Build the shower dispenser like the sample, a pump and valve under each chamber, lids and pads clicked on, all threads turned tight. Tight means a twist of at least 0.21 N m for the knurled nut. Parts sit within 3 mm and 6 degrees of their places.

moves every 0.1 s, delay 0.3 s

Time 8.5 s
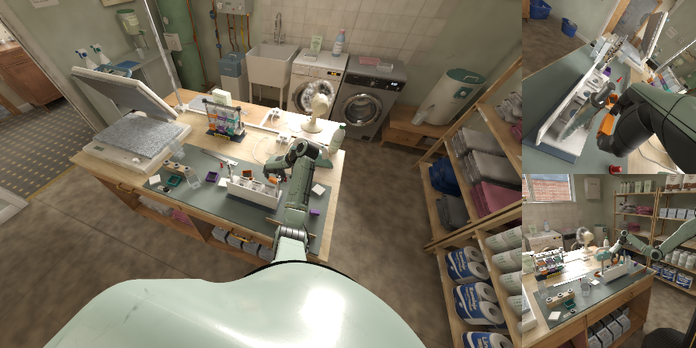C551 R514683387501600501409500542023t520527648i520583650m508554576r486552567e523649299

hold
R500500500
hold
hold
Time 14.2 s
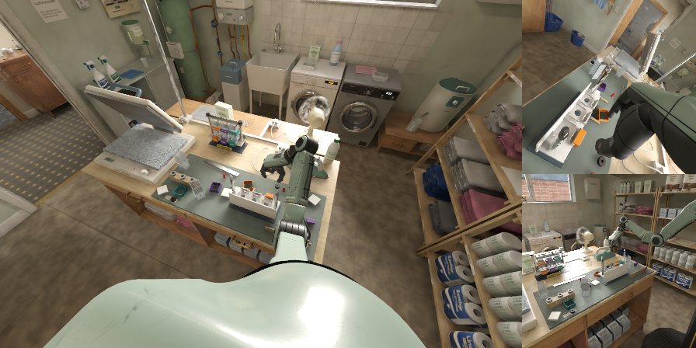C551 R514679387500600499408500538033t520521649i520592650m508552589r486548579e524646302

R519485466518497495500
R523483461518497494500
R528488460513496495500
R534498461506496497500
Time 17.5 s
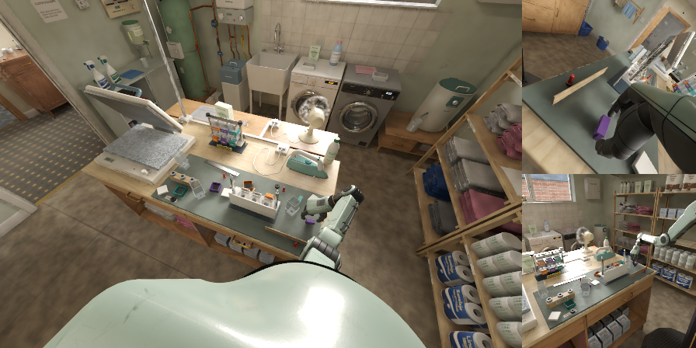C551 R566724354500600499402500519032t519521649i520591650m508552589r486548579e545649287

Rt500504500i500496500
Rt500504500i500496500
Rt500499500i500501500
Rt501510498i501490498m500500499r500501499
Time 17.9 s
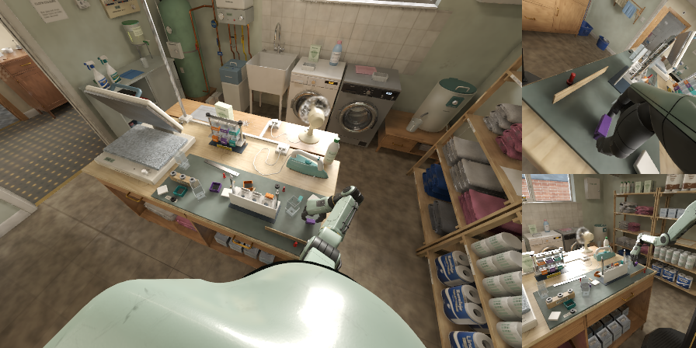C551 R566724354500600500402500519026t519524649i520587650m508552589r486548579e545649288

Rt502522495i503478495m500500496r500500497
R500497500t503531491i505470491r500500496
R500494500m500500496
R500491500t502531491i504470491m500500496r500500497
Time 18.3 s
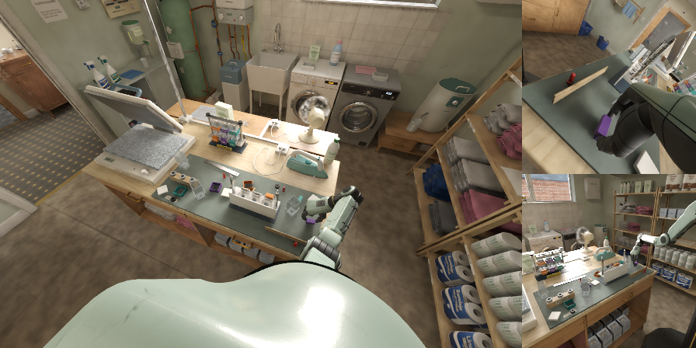C551 R566724354500600500402500519023t520527648i520585650m508552589r486549579e545649288

R500490499t503531491m500500496r500500497
R500493500i504470490m500500496r500501497
Rm500500496r500501497
hold
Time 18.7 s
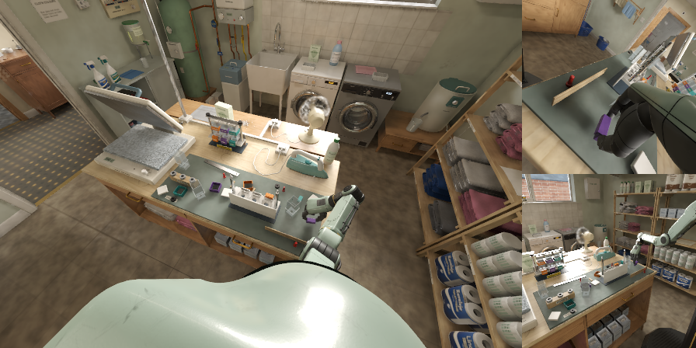C551 R566721354500600500402500519022t519528648i520584650m508552582r486548574e544650287

R500500500m500500497r500501497
R500498500
R500489500t504531491m500501498r500501498
R500479500
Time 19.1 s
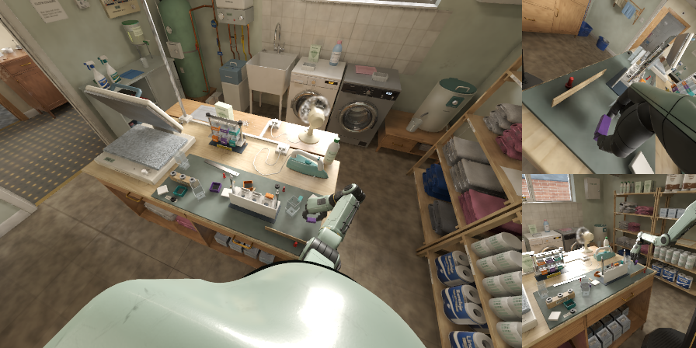C551 R566720354500600500402500519022t519527648i521584650m508552578r486550570e544650287

R499468501501500500500m500501499r500502499
R498461504503500500500
R493455512507501499500
R487454521513501498500
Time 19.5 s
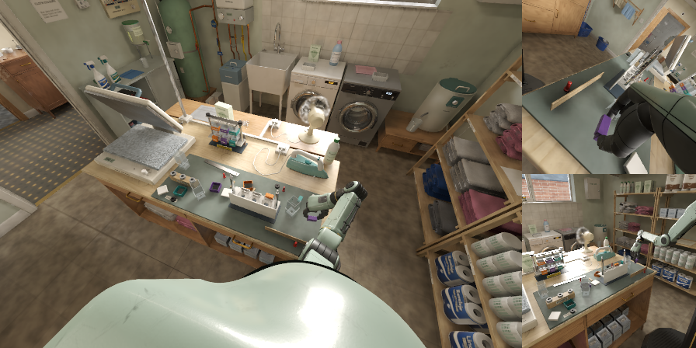C551 R566711354501600500402500519022t519527648i521584650m508553576r486551568e544650286

R482459530518501498500
R478468536522502497500
R474486542525502497500
R470502547525502497500
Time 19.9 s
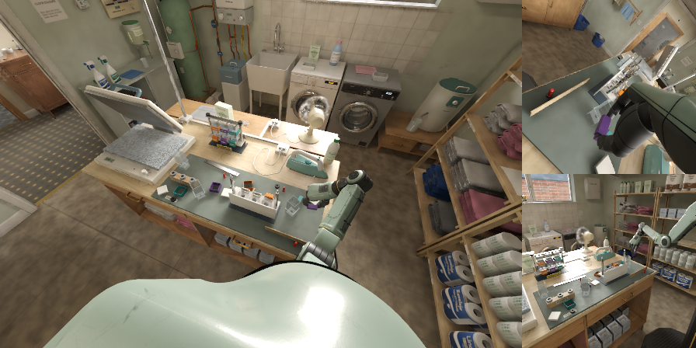C551 R561692364504598519402500521022t519527648i521584650m508554576r486552568e540653284

R466510548516503499500
R462511547507503501500
R457510543503503502500
R451511535501503502500
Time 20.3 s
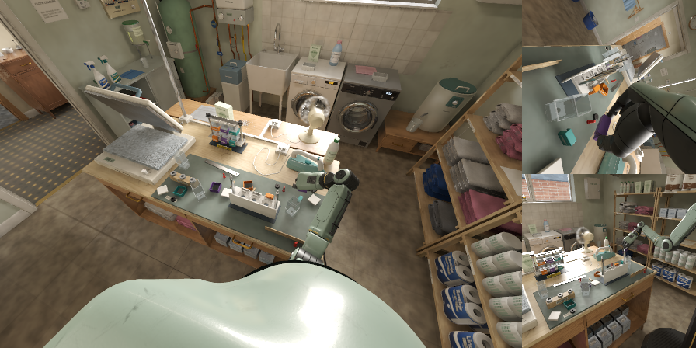C551 R548690384509588547403497524022t519527648i521584650m508554576r486552568e532656282

R445512521501504502500
R442511509500504503500t505531491
R444510498490503504500
R449509493479503505500
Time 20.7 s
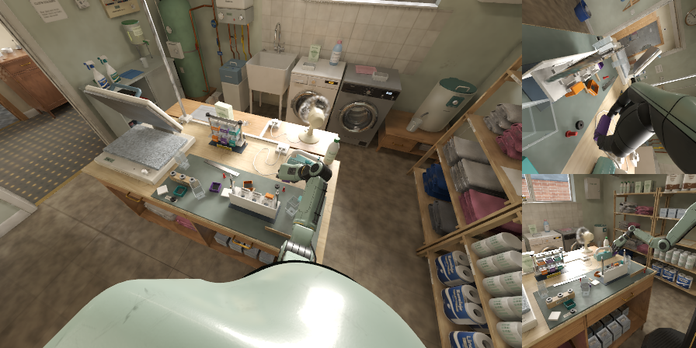C551 R528694399509587548404494529022t519527648i521584650m508554576r486552568e524656286

R457509492474503506500
R464510491474502506500
R473513492479502505500
R481517493486501503500
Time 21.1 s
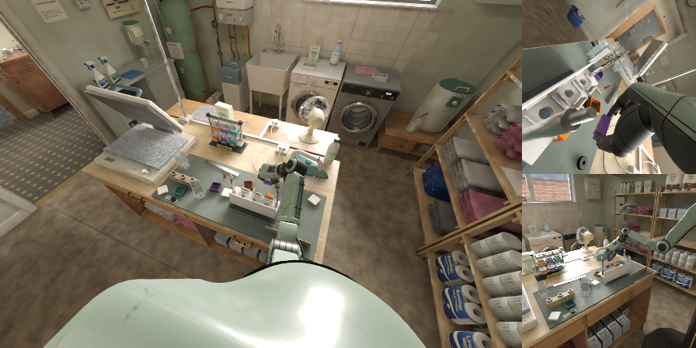C551 R505699396505597523406496535023t521527648i521584650m508554576r486552568e518654293

R490518495493500502500
R498514499498500501500
R501509500
hold
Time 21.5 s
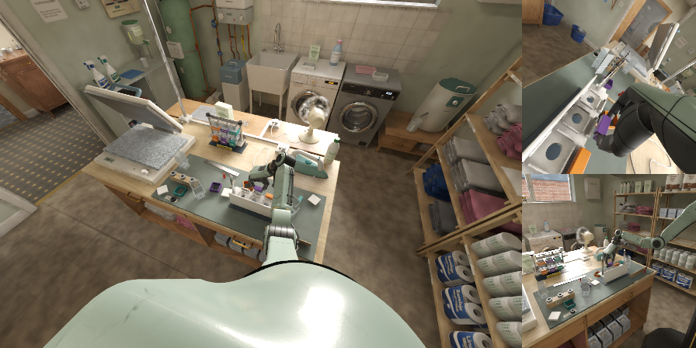C551 R496706392500600500407500537023t521527648i521584650m508554576r486552568e516649300

hold
hold
hold
R499500498501500499500
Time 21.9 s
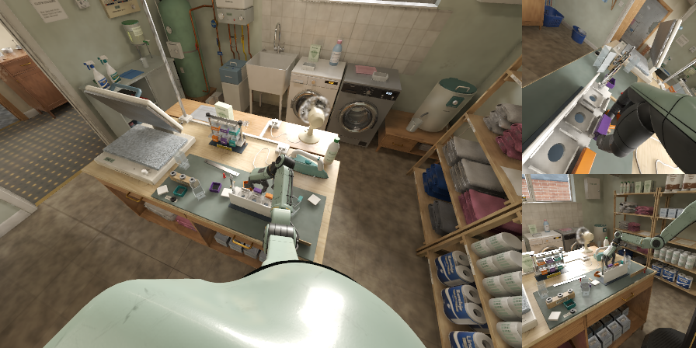C551 R496708392500600500407500537023t521527648i521584650m508554576r486552568e516649300

R499500496
R499502497
R500504499501499500500
R500505500
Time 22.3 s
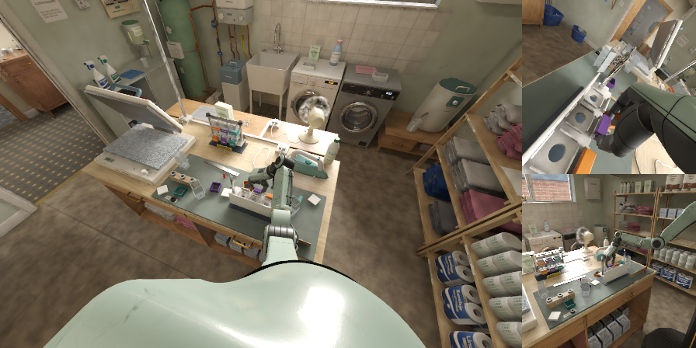C551 R496708391501600501407500537023t521527648i521584650m508554576r486552568e515650299

R500506500500500500500
R500505500
R500504500
R500503500
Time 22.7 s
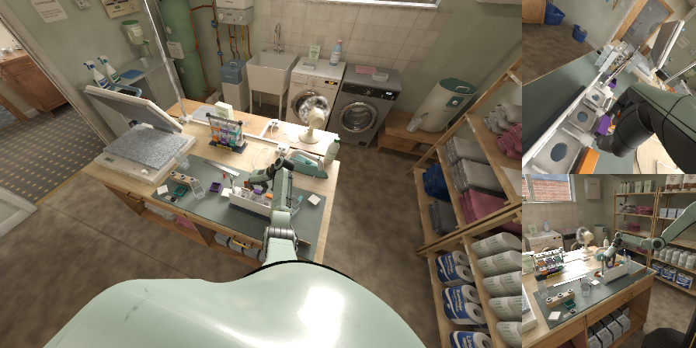C551 R496710391501600502407500536023t521527648i521584650m508554576r486552568e515650298

hold
hold
hold
R500501500t501516497i501485497
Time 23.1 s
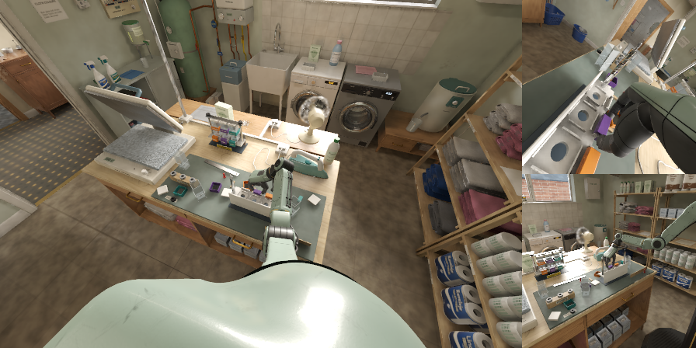C551 R496712391501600502407500537023t521527648i521584650m508554576r486552568e515650299

R500500499t499500500i500500501
Ri500501500
Rt500499500
R501501500i500500499
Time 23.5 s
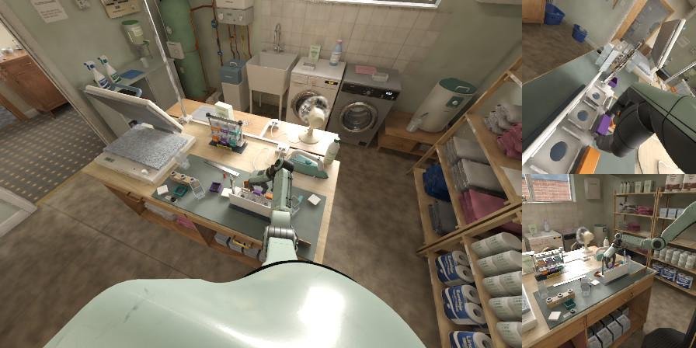C551 R496711391501600502407500536024t521526649i520585650m508554576r486552568e515650299

Rt500499500
R501501502t500495500i500504500m500500501r500500501
R502501504t500494500i500506500m500499506r500498505
R503498507t499496500i499505500m500500507r500499506
R504496508t499499500i499502500m500500507r500499506
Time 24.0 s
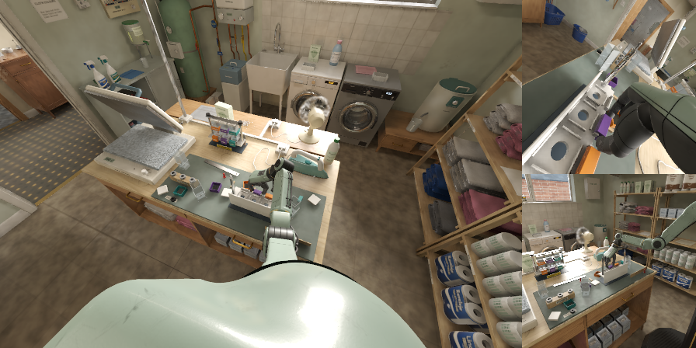C551 R496712391501600501407500536027t521525649i521587650m508554576r486552568e515650299

R503492506m500500507r500499506
R501487502m500499506r500498505
R499490500r500498504
R499497499m500500502
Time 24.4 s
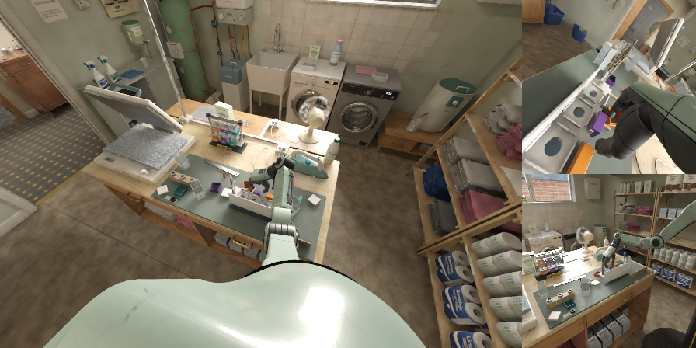C551 R498710394501600501407500537033t520520649i520592650m508553585r486550576e516648302

hold
hold
R505491500499504500500t500498500i500502500
R510482499498508501500t500494500i500506500
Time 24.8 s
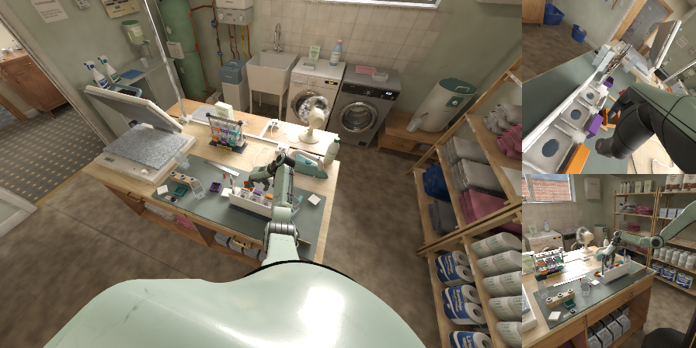C551 R497708394501600502407500536033t520520649i520592650m508552589r486548580e516648302

R518482497497514502500t500492500i500508500
R525486496495520503500
R532489495494525504500
R536490495495528505500
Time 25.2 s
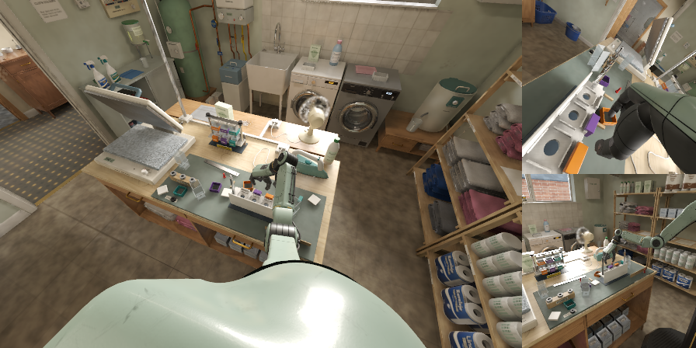C551 R500703394500600500410500544038t520517649i520596650m508553589r486548580e517648300

R539492494495530505500
R540491494495531506500
R540491493496531507500
R540490493497531507500
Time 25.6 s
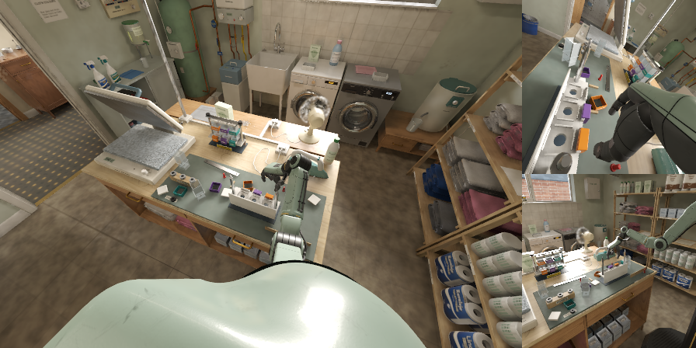C551 R517697391490599493439500580045t520513649i520600650m508553589r486548580e522653292

R540491493498531507500
R539492493499531508500
R539494492500530508500
R539498491500530507500
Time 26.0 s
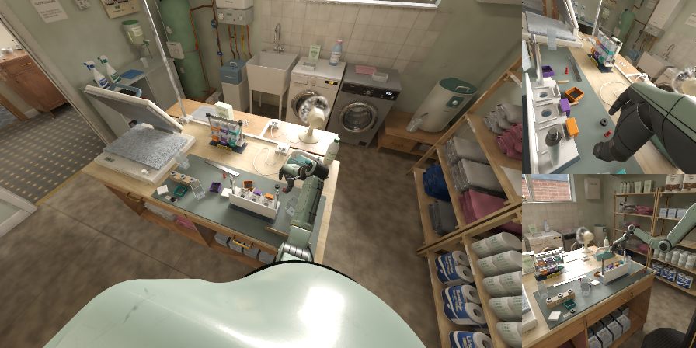C551 R534693388475597496483500599045t520513649i520600650m508553589r486548580e526657284

R538509492501530507500
R535522493502528506500
R524536494502520504500
R512544497501511502500
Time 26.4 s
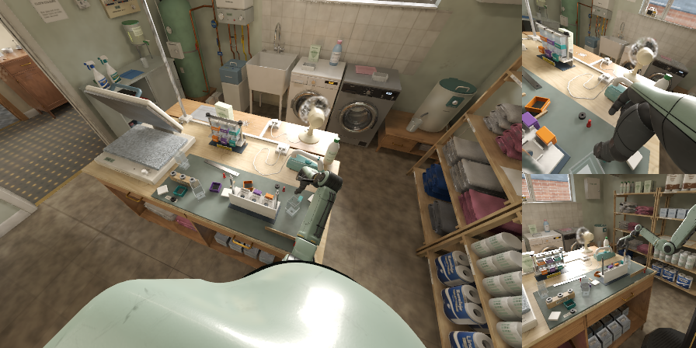C551 R551692385465593511529500596045t520513649i520600650m508553589r486548580e527660275

R504544499
R500536500500501499500
R499527500
R499518500
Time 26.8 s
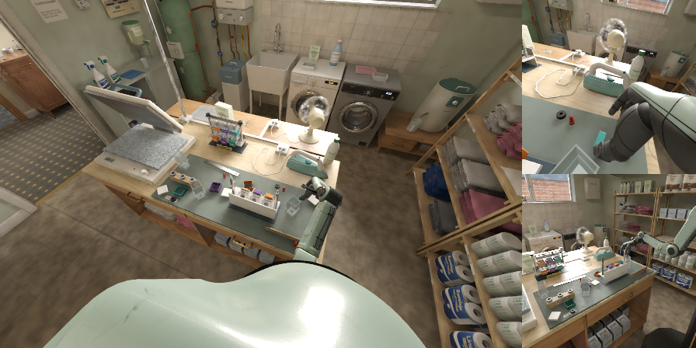C551 R558709384463591520548501588045t520513649i520600650m508553589r486548580e525662270

R499509500
hold
hold
hold
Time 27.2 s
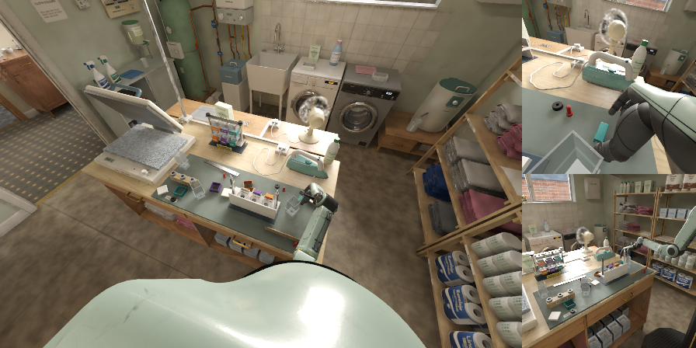C551 R558717384464591520548500588045t520513649i520600650m508553589r486548580e525662270

hold
R499506500500499500500t500506500i500496500
R498512501t500507500i500495500
R499513501i500495500
R499511501t500504500i500495500
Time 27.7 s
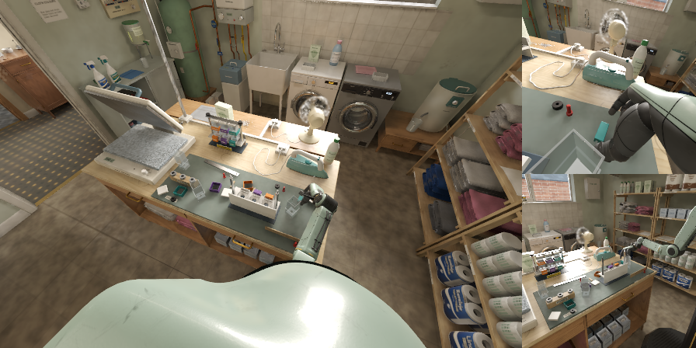C551 R558719384464591519548500588043t520514649i520599650m508553589r486548580e525662270

R500509500t500504500i500495500
R500507500i500495500
Rt500503500i500496500
Rt500503500i500496500
